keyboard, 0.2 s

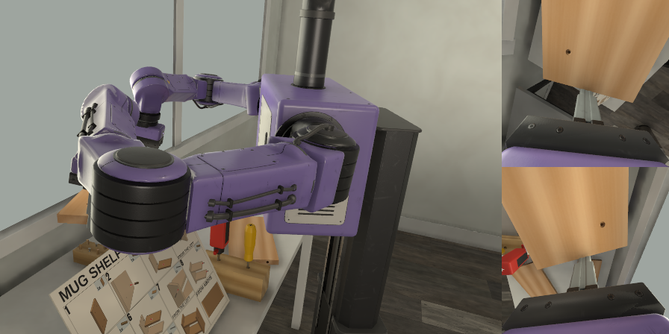R -256 373 961, -17 99 2, -99 -17 2, 0. L -260 373 684, -17 99 -3, 99 17 -1, 0. Base. Camera 1458, 3 34 94, 100 -7 0

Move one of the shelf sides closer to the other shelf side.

B -5 0 1.3
